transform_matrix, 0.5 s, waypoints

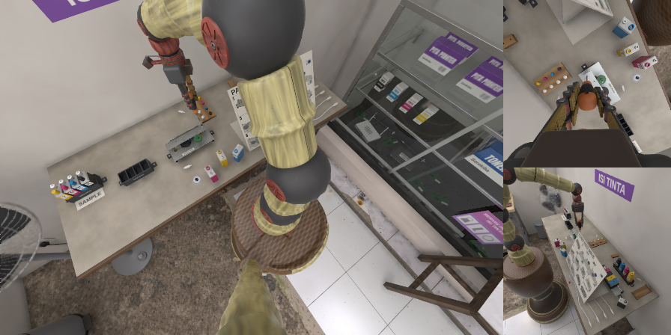R 541 -83 1093, 0 0 -100, -74 67 0, 31. Base. Camera 6 131 1653, 28 -28 -92, -73 -69 -1
matrix: -0.675 -0.738 -0.002 0.541 -0.738 0.675 -0.004 -0.083 0.004 -0.001 -1.000 1.093; gripper: 0.031
base: 0.000 0.000 0.000

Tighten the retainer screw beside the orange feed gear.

matrix: -0.985 -0.171 0.001 0.540 -0.171 0.985 -0.005 -0.083 -0.001 -0.005 -1.000 1.089; gripper: 0.022
